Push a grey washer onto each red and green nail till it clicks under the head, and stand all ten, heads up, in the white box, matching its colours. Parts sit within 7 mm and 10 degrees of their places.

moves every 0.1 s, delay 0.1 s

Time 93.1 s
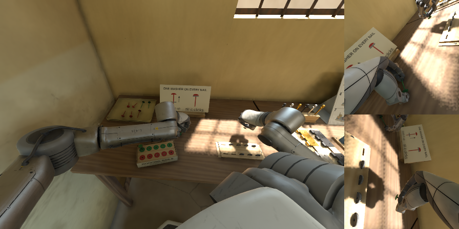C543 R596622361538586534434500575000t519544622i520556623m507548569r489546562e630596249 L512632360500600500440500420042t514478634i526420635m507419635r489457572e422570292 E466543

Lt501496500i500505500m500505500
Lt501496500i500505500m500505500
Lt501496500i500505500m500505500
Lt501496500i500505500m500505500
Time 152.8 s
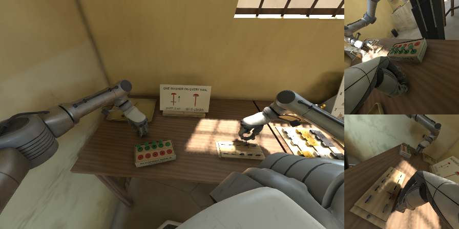C543 R590628345499599484400500507000t519545622i520557623m507548569r489546562e640573271 L456631357500600500411500545004t517459634i526439635m507439635r489457570e412560291 E466543

R500488500496493500500t498505498 Lt502478491i498512495r500500497
R499490500497487500500t498505498e499489522 L501499498t502479492m500510495r500500497
R499493499498483500500t498504498e498489524 Lt502479492r500500497
R499495499499481500500t498504497e497491524 Lt502479492r500499497
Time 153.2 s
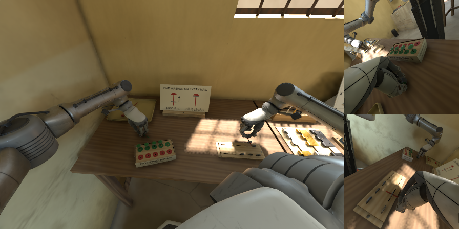C543 R590624345500598478400500496000t519545623i519557623m507548569r489546562e640570277 L456632357500600500411500545002t517457634i526439635m506440635r489457566e412560291 E466543

R499496499500482500500t498505497 Lt502479491i497511496r500499497
R499496498500486500500t498505498 Lt502479491r500499497
R499497498500491500500t498505498 Lt502479491
R500498498t498505498 Lt502479491r500499498
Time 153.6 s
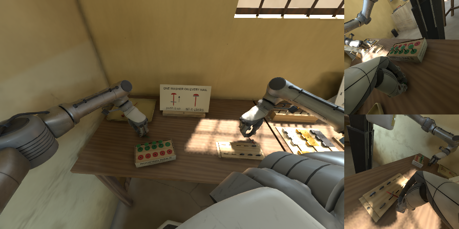C543 R590623345505597478403500474000t519545622i520557623m507548569r489546562e639567285 L457632357500600500411500545002t517457634i526439635m507440635r489456563e412560291 E466543

Rt498505498 Lt502479491
Rt498505498 Lt501479491r500498499
Rt498505498 Lt501479491
Rt498505498 L500496499t501479491
Rt498505498 L500490498t501479491
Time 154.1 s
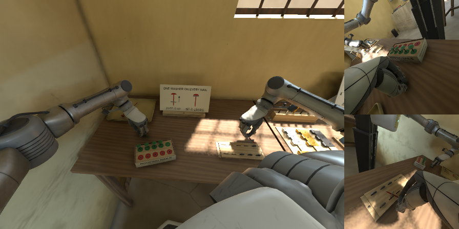C543 R590622345507597478405499469000t519545622i520557623m507548569r489546562e638567286 L457632357500600500411500545002t517457634i525439635m507440635r489454560e412560291 E466543

Rt498505498 L503481497502501500500t501479491
Rt498505498 L510470493505504500500t501479491e488478497
Rt498505498 L520462488510509500500t501479491
Rt498505498 L533462481516515501500t501479492
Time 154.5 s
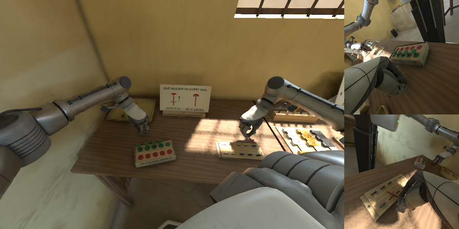C543 R590622344507597478405499469000t519545622i520557623m507548569r489546562e638567285 L459624356500600503412498547002t517457634i525439635m507440635r489453560e409555290 E466543

Rt498505498 L541468477519518501500t501480492
Rt498505498 L543480476520520500500t501480492e493481496
Rt498505498 L539491479518518500500t501479492
Rt498505498 L529497484514513500500t501479492
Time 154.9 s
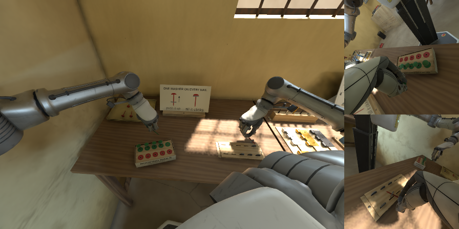C543 R590623345507597478405499469000t519545622i519557623m507548569r489546562e638567286 L474612349502596529426482565002t517457634i525439635m507440635r489453560e402544288 E466543

Rt498504497 L518500489509508499500t501479492
Rt498504497 L507499495504504499500t501479491
Rt498505498 Lt501479491
Rt498505498 Lt501479491
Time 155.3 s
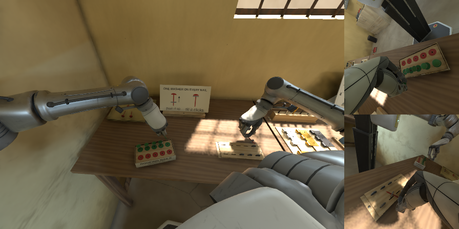C543 R590623345507597478405499469000t519545622i520557623m507548569r489546562e638567286 L483611345507590542435472571002t517457634i525439635m507440635r489453560e402543288 E466543

Rt498505498 Lt501479491
Rt498505498 L500499498t501480492
R493499499500499500500t498505498 L501498498503501502500t501480492
R483499500500497500500t498505498 L502496497507502505500t501480492
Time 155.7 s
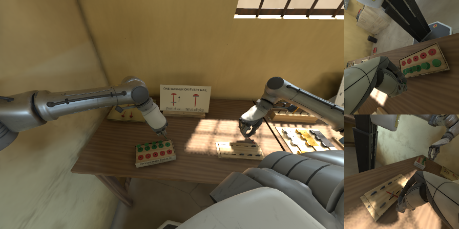C543 R590623345507597478405499469000t519545622i520557623m507548569r489546562e638567286 L483611345507591542435472571002t517457634i525439635m507440635r489453560e402543288 E466543

R468498503501495500500t498505498 L504494495511504508500t501479492
R453498504501492500500t498505498 L506492493515506511500t501479492
R443498505500491500500t498505498 L507491493518507513500t501479492e511472502
R439498505500490500500t498505498 L507492492519507514500t501479492e515472503
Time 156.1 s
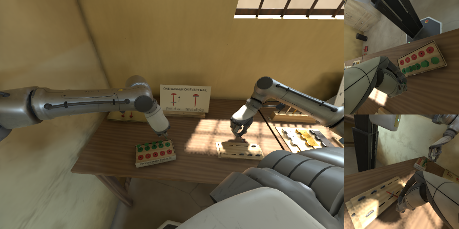C543 R578623346509597479408500462000t519545622i520557623m507548569r489546562e636567294 L485609344500584555444455569002t517457634i525439635m507440635r489453560e403536288 E466543

R439498505500490501500t498505498 L508494491519507514500t501479491
R439498505501490501500t498505498 L508496490519507513500t500479491
R439499505501490501500t498505498 L508500489519508513500t500479491
R439499505501491501500t498505498 L508503489519508514500t500480492
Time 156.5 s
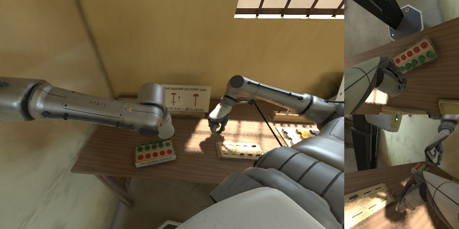C543 R556622348512597480414500450000t519545622i520557623m507548569r489546562e626566314 L488606343492567574460430559002t517457634i525439635m507440635r489453560e409526289 E466543

R439499505500491502500t498505498 L508505489519507514500t500480492
R439500505500490502500t498505498 L508507489518507514500t500480492
R439502505501490501500t498505498 L507508489517507512500t500480492
R439503504501490501500t498505497 L506508489516506511500t500480492
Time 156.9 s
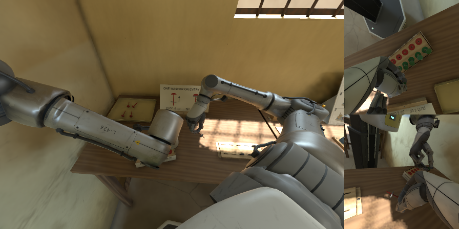C543 R527623351515597482423500436000t519545623i519557623m507548569r489546562e609577332 L491607339490539591485409537002t517457634i525439635m507440635r489453560e419526292 E466543

R439503503501490501500t498504497 L504507492512504508500t500480492
R439503504501490501500t498505498 L502506495506502504500t500480492i498511496
R439504504500490501500t498505498 L500504497t500480492
R439505503500490501500t498505498 L500502499t500480492
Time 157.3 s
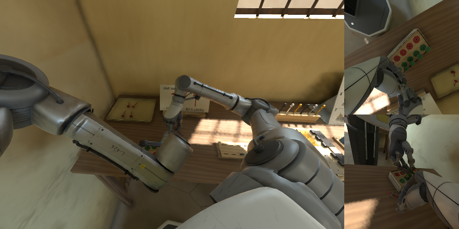C543 R505624353517597484432500427000t519545622i520557623m507548569r489546562e584587345 L493609336492522597498403522002t517457634i525439635m507440635r489453560e427529295 E466543

R439506503501491500500t498505498 L500503499t500480492
R440506503501491500500t498505498e436496516 L500503498t500480492
R441505503501490501500t498505498e437491513 L500504498t500480492
R443504503501491501500t498505498e436493507 L500505499t500480492
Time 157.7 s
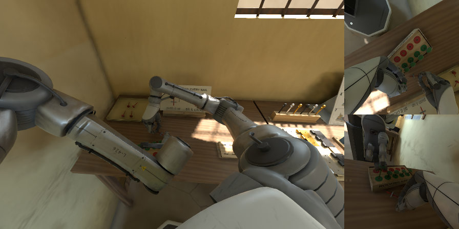C543 R476627356520597486445500417000t519545622i520557623m507548569r489546562e556590353 L494611336492522597498402522002t517457634i526439635m507440635r489453560e428530295 E466543

R453506502501493501500t498505498 L500504499t500480492
R468509501501495501500t498505498 L500502498t500480492
R484510500501497501500t498505498 Lt500480492
R495509499t498505498 Lt500480492
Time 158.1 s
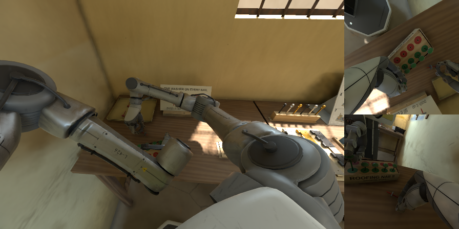C543 R457631357521597489455500411000t519545622i520557623m507548569r489546562e534588354 L494613336492522597498402522002t517457634i526439635m507440635r489453560e429532295 E466543

R500505499t498505498 Lt500480492
R500502499t498505497 L500499499t500480492
Rt498505497 Lt500480492
Rt498505498 Lt500480492
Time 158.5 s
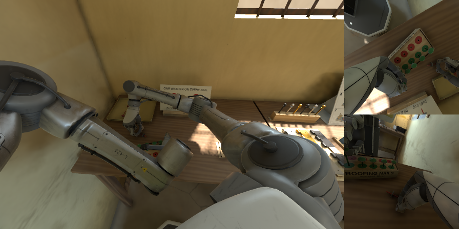C543 R455633357521597490455500410000t519545622i519557623m507548569r489546562e532589354 L494613336492522597498402522002t517457634i526439635m507440635r489453560e428532295 E466543

Rt498505498 Lt500480492
Rt498505498 Lt500480492
Rt498505498 Lt500480492m498510496
Rt498505498 Lt500480492
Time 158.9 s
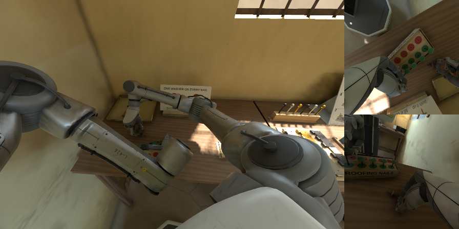C543 R455633357521597490455500410000t519545622i520557623m507548569r489546562e532589354 L494613336492522597498402522002t517457634i526439635m507440635r489453560e428532296 E466543

Rt498504498 Lt499480492
Rt499502499i500499499 L500500498t499480492
Rt500499500i500501500 L500501498t499480492m500509496
L500502498t499480492
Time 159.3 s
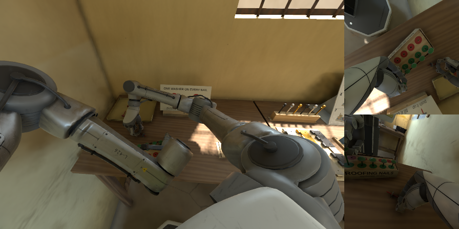C543 R455633357521597490455500411000t519545622i520557623m507548569r489546562e532589354 L494613336492522597498402522002t517457634i526439635m506440635r489453560e428532296 E466543

Rt500499500i500501500 L500502498t499480492
R500495498t500498500i500501500 Lt499480492m500509495
R500488499t500498500i500502500 L500500499t499480492
R496485504500504500500t499494500i499505500m500500502r500499502 Lt499480492
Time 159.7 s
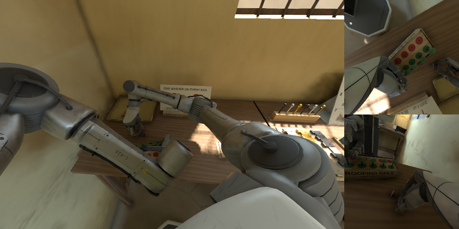C543 R455633357521597490455500410000t519544622i520558623m507548569r489546562e532589354 L494614336492522597498402522002t517457634i526439635m506440636r489453560e429533296 E466543

R490485510500510500500t499492500i499507500m500499506r500498505 Lt499480492
R483488519501518501500m500499508r500498507 Lt498480492
R476490528501525501500 L499499499t498480492
R473492533501530501500m499500505r500499504 Lt498480492
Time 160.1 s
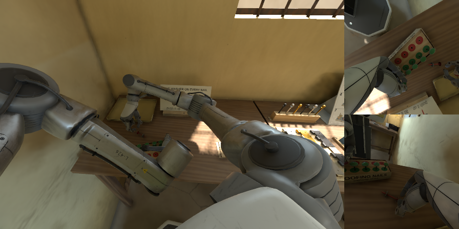C543 R451627362519597487443500418003t517537622i519565623m507547575r489544566e531586355 L494615336492522597498402522002t517457634i526439635m506440635r489453560e429533296 E466543

R472494534502531500500r500499503 Lt498480492
R472497534502531501500 Lt498480492
R471498533502531501500r500500501 Lt498480492
R471500533503531501500m500500501 Lt498480492
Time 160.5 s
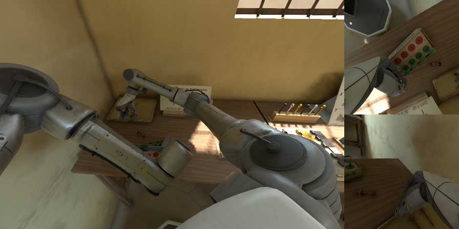C543 R441625375513597482417501445005t517535622i519566623m507547579r489543571e526584355 L494615336492522597498402522002t517457634i526439635m506440635r489453560e429533296 E466543

R472501532503531501500 Lt498480492
R477503527502526501500 Lt498480492
R483504519502519501500 Lt497480492
R491503510502511501500 Lt497480492
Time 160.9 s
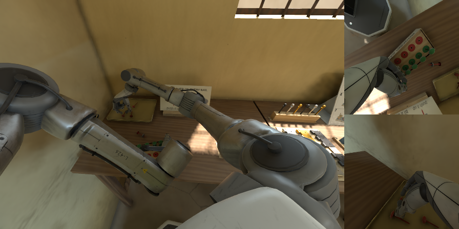C543 R427626390503598479401501490005t517535622i519566623m507547580r489543571e521583354 L494614336492522597498402522002t517457634i526439635m506440635r489453560e429533296 E466543

R497501503 Lt497480492
Lt497480492
Lt497480492
Lt497480492
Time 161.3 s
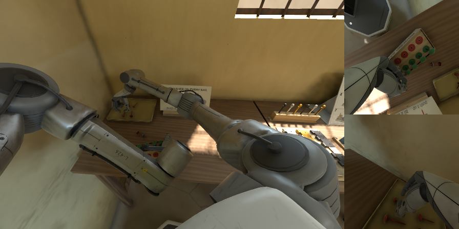C543 R425627393500598480400500499005t517535622i519566623m507547580r489543571e520584354 L494614336492522597498402522002t517457634i526439635m506440635r489453560e429533296 E466543

R500501499 Lt497480492
R500505499 Lt497480492
R500509498 Lt497480492
R500512498 Lt497481492
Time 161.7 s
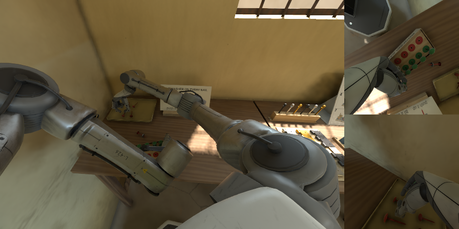C543 R425628393500598481400500499005t517535622i519566623m507547580r489543571e520584353 L494614336492522597498402522002t517457634i526439635m506440635r489453560e429533296 E466543

R499511498 Lt496481492
R500507498 Lt496481492
R500503499 Lt496480492
Lt496480492
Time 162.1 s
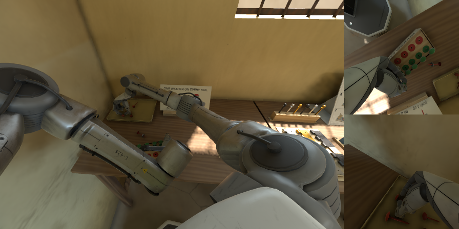C543 R425633393500598480400500499005t517535622i519566623m507547580r489543571e519586352 L494614336492522597498402522002t517458634i526439635m506440635r489453560e429533296 E466543

R500499498 Lt496480492
Lt496480492
Rt500501500 Lt496480492
Rt501504500i500497500 Lt496480492
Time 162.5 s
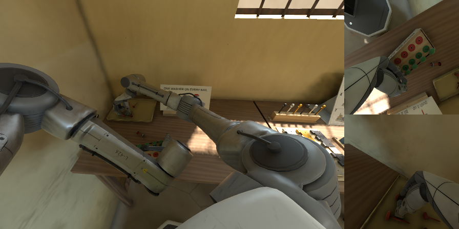C543 R425633393500598481400500499005t517535622i519566623m507547580r489543571e519586352 L494614336492522597498402522002t517457634i526439635m506440635r489453560e429533296 E466543

Rt501505500i500496501 Lt496480492
Rt501505500i500496500 Lt496480492
Rt501505500i501495500 Lt495480492
Rt501505500i501494500 Lt495480492
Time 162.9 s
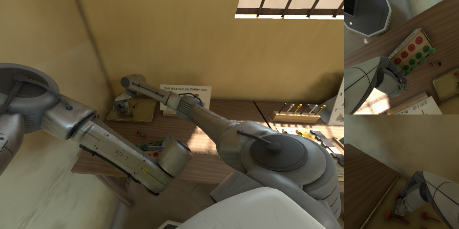C543 R425633393500598481400500499000t518540622i519563624m507547580r489543571e519586352 L494614336492522597498402522002t517457634i526439635m506440635r489453560e429533296 E466543

Rt501505500 Lt495480492
Ri500495500 Lt495480492
Rt500502499i500498498 Lt495480492m500508496
Rt501505497i501495496m500500497r500500497 Lt495480492
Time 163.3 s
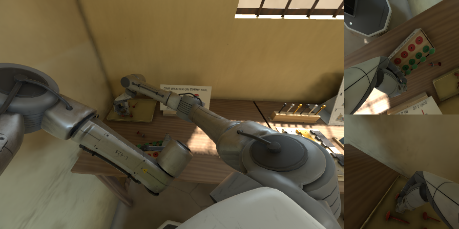C543 R425633393500598481400500499000t518544623i519559625m507547580r489543571e519586352 L494614336492522597498402522002t517458634i526439635m506440635r489453560e429533296 E466543

Lt495480492
Rt501506498i501495498m500500496r500500497 Lt495481492
Rt500505499m500500497r500500497 Lt495481492
R500497499t500505499m500500497r500500497 Lt495481492
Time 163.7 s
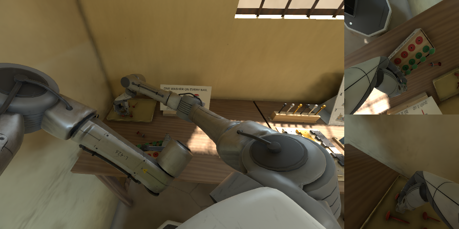C543 R425633393500598481400500499000t519545622i520557623m507547577r489543568e519586352 L494614336492522597498402522002t517458634i526439635m506440635r489453560e429533296 E466543

R500495499t500505498m500500497r500500497 Lt494480492
R500491498t500505498m500500497r500501497e501493503 Lt494480492
R500487498e500493503 Lt494481492
R501485499t500505498m500500497r500501498e500493502 Lt494481492
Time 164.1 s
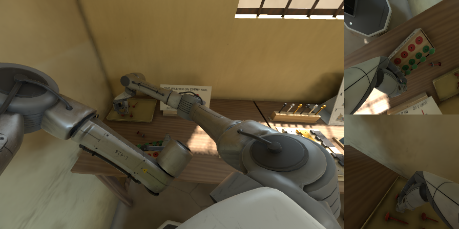C543 R425631393500598481400500499000t519545622i520557623m507547573r489544564e520585353 L494614336492522597498402522002t517458634i526439635m506440635r489453560e429533296 E466543

R500486498 Lt494481492
R500490498t500505498m500501498r500501498 Lt494481492
R500495498 Lt494481492
Lt494481492
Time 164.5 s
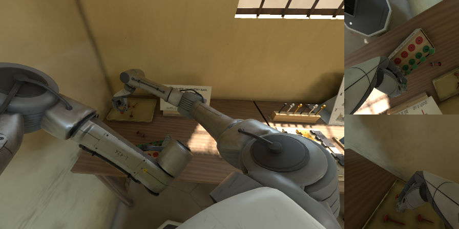C543 R425626393500598481400500499000t519545622i520557623m507547570r489545562e521583354 L494614336492522597498402522002t517458634i526440635m506440635r489453560e429533296 E466543

Lt494481492
Lt495482493i498510496
R505498496 L500499498499500500500t497491497i499505498m500504498
R514497493 L500499499497500500500t500501500i500499500m500500501
R528496487500501500500 L501498499495500500500m500499500
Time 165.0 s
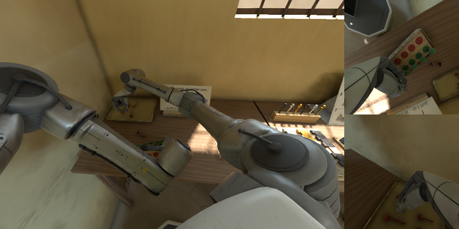C543 R427626392500598481400500499000t519545622i520557623m507548570r489545561e522583354 L494614336492523597498403523003t517458634i526439635m507440635r489453560e429533296 E466543

R543495481 L501498500491500499500i500499500
R553494477499501500500 L501498500489500499500t500500499i500499500m500499499
R556494475498501500500 L500498501488500499500t500501500i500498500m500498500
R556494475 L499499501486500499500t499505500i500495500m500495500r500501501
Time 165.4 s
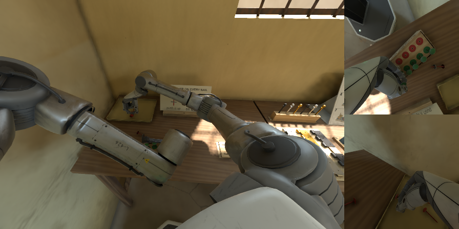C543 R442625386500598481400500501000t519545622i520557623m507548570r489545561e542589354 L494615336492534594497406534006t517460634i526438636m507438635r489453560e427529295 E466543

R555495475498500500500 L499501501484500499500t499507501i500495500m500494500r500502505
R555496475 L500501501484500499500t499505500m500496500r500501506
R556496475498501500500 L500501501487500499500r500501506
R556496475 L500501498491500499500t500501500r500501506
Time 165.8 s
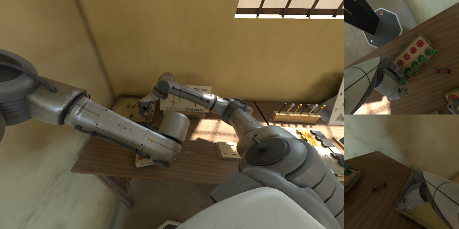C543 R468623375499598480400499502000t519545622i520557623m507548570r489545561e568591350 L494616337493556583496417556017t516466634i526432636m507432635r489455565e426525294 E466543

R556497474497501499500 L500501492
R556498473 L500499488r500501503
R556499473 L500496486
R555499473498501500500i500497499 L501490486
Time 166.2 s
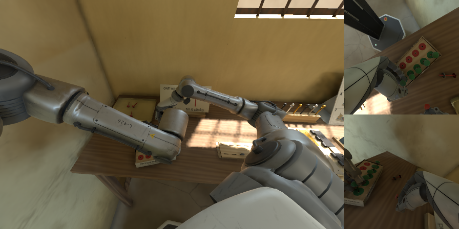C543 R492622364498598478400499504000t519545622i520557623m507548570r489545561e593587340 L494616334494560580495420560018t516467634i526432636m507432635r489456571e425525294 E466543

R555500473 L501482487
R555500472498501499500 L500479490
R555500471 L500480493
R554500471498500499500 L500487496
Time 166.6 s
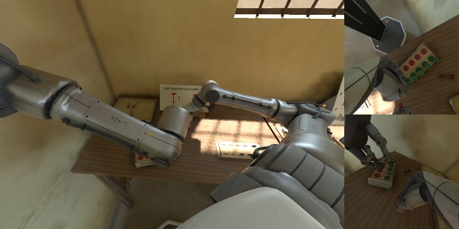C543 R515622353498597477400499505000t519545623i519557623m507548570r489545561e615576325 L494610329494560580495420560018t516467634i526432636m507432635r489457571e424520293 E466543

R553501470498501500500e536478452 L500494498
R553502469498501500500e531491447
R553503469
R552503468498500499500t500506497
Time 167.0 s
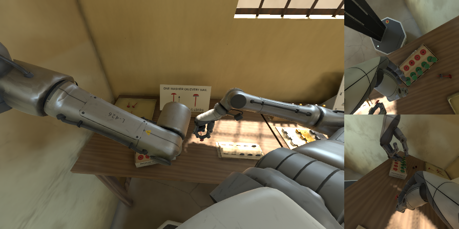C543 R537623340497597475400499507000t519545623i519557623m507548570r489545561e631567304 L494607329494560580495420560018t516467634i526432636m507432635r489457571e423518292 E466543

R551503466498501499500
R551503465
R551503465499501499500
R549503464498501499500e501518436
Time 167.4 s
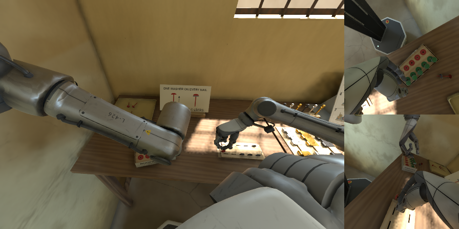C543 R556624328497596474400499508000t519545623i519557623m507548570r489545561e640568277 L494607329494560580495420560018t516467634i526432636m507432635r489457571e423518292 E466543

R547504464e492534435
R538506469e486538447
R526508478e486530465
R514509487498500499500e488525482
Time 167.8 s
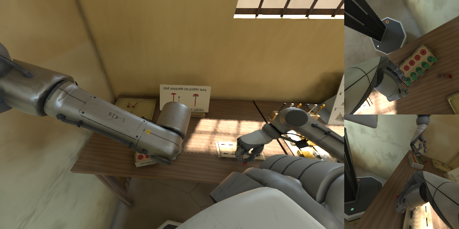C543 R576626314496596473400499509000t519545623i519557623m507548570r489545561e637579250 L494607330494560580495420560018t516467634i526432636m507432635r489457571e423518293 E466543

R506509495e491520494
R502506499e494514501
R500502499e498506501
hold
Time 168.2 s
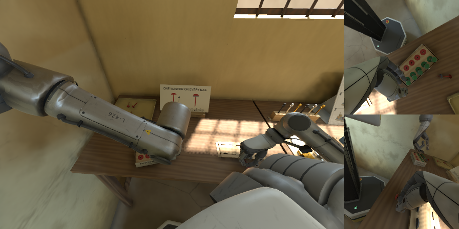C543 R579630311497596471400500509000t519545623i519557623m507548570r489545561e633588245 L494607330494560580495420560018t516467634i526432636m507432635r489457571e423518292 E466543

Rt500506497
Rt500506497
R500501500t500506497 L497499501499498499500t499504500i500497500m500496500
R500503500t500506497 L493499504496495497500t499507500i500493500m500493500
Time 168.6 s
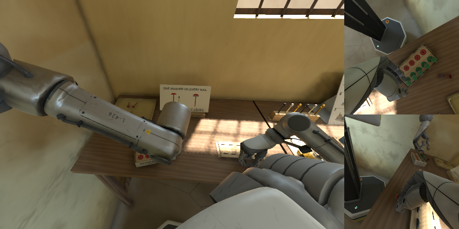C543 R579630311497596471400500509000t519545622i519557623m507548570r489545561e633588245 L494607330494560580495420560018t516467634i526432636m507432635r489457571e423518292 E466543

R499504501t500506497 L487498509492490495500t498510500i500490500m500490500
R499502502t500506497 L481497514488485492500t498511500i500489500m500489500
R500501504t500506497 L476497518486482490500t498511500i500489500m500489500
R500500505t500506497 L474497520484480489500t499509500i500491500m500491500
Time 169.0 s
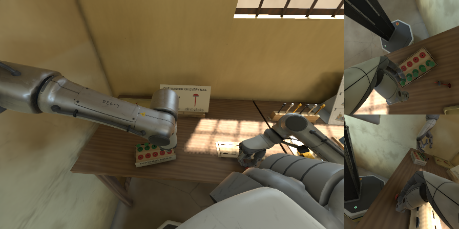C543 R579631312497596471400500509000t519545622i519557623m507548570r489545561e633589246 L487607334487571569477430568041t514478634i526421636m507420635r489457571e418520291 E466543

R500499505t500506497 L473500521484480488500
R500499505t500506497 L473503521484480488500
R500499504t500506497 L473507521484480489500
R500499502t500506497 L473511520484480490500e493526501
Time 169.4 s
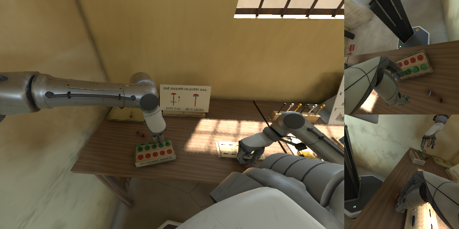C543 R579631315497596471400500509000t519545622i519557623m507548570r489545561e633589248 L478608341484586548450451571055t513485634i526414636m507413635r489457571e408528289 E466543

Rt500506497 L472517521484480490500e496529501
Rt500506497 L472521521485480489500e499534503
Rt500506497 L472523520485480489500
Rt500506497 L472524520485480490500
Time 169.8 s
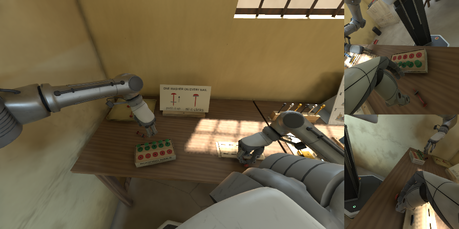C543 R579631316497596471400500509000t519545622i519557623m507548570r489545561e634589249 L465617350490598518421481559055t513485634i526413636m507413635r489457571e405540290 E466543

Rt500506497 L477520516488484492500
Rt500506497 L484514510492489494500
Rt500506497 L491507505496494497500
Rt500506497 L496502501
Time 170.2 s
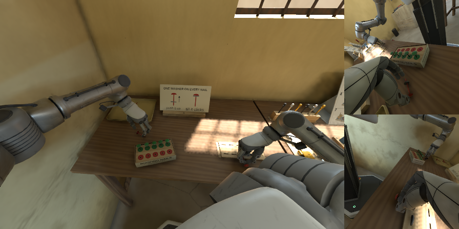C543 R579631315497596471400500509000t519545622i519557623m507548570r489545561e634589249 L457625356500600500410500543055t513485634i526413636m507413635r489457571e409553290 E466543

Rt500506497
R500499499t500506497
Rt500506497
Rt500506497
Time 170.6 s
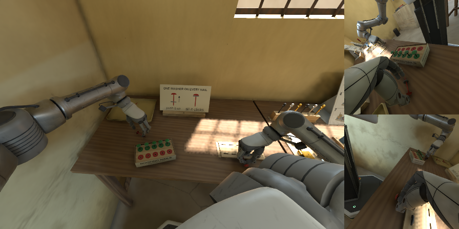C543 R579631316497596471400500509000t519545622i519557623m507548570r489545561e634589249 L456625356500600500409500542055t513485634i526413636m507413635r489457571e409554291 E466543

Rt500506497
Rt500506497
Rt500506497
Rt500506497 L500501498500502500500
Rt500506497 L500505498500505500500
